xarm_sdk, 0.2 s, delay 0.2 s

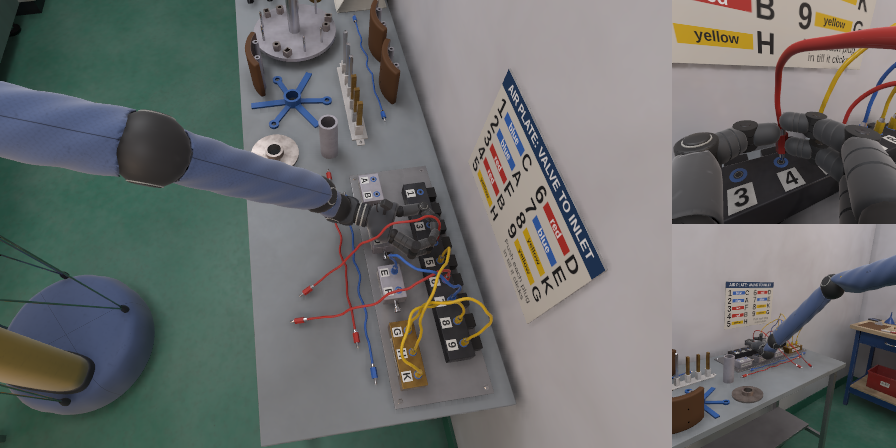R 249 -1304 90, -16 -99 -3, -99 16 -2, 1, tips 0 -15 160, 15 5 160, -15 12 161. Base. Camera -252 -1130 1041, 46 7 -88, 13 -99 -1
arm.set_servo_cartesian([248.7, -1304.4, 90.3, -147.7, -87.7, -131.2])
arm.set_gripper_position(7)
arm.move_thumb(0.0, -15.4, 160.0)
arm.move_index(15.2, 4.5, 160.3)
arm.move_middle(-15.2, 12.1, 161.0)
base.move(0.0, 0.0, 0.0)

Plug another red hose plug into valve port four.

arm.set_servo_cartesian([249.1, -1306.7, 85.3, -151.2, -87.8, -127.7])
arm.set_gripper_position(0)
arm.move_thumb(0.0, -9.1, 156.0)
arm.move_index(15.2, 0.2, 157.6)
arm.move_middle(-15.2, 6.9, 158.1)
